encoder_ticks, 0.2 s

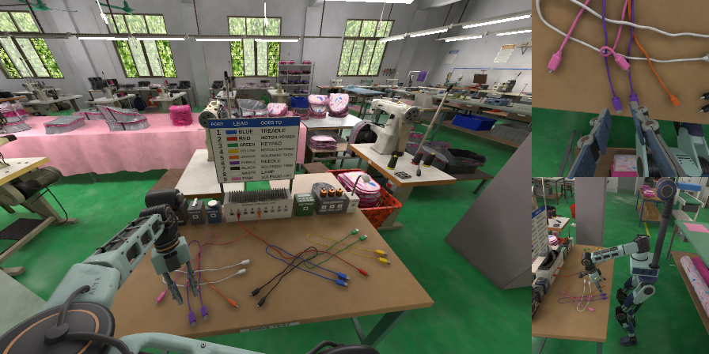R joints -88 69 -69 91 60 89 159, 322 356 92, -30 -15 -94, 45 -89 0, 34. Torso joints 366. Base. Head -6 32. Camera 9 126 724, 84 -9 -53, -10 -99 0
1051,2829,1262,3080,2734,3057,3860,34,366,0,0,2048,1982,2415

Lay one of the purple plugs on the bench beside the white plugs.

1032,2835,1275,3113,2750,3030,3860,31,366,0,0,2048,1982,2414
